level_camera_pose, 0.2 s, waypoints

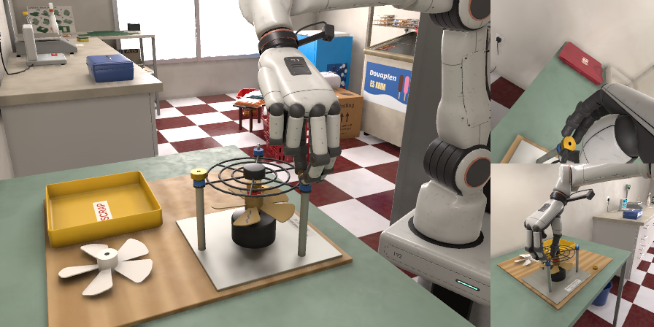R 102 272 656, 0 100 0, 33 -1 -94, 17, tips 21 47 176, 33 86 177, 9 86 178, -15 61 79, -31 60 72. Base. Camera 1272, 0 37 93, 100 0 0
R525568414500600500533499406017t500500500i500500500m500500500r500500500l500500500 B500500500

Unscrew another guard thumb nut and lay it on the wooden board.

R525568414500600500533499406002t500513497i499497499m500493497l501500500
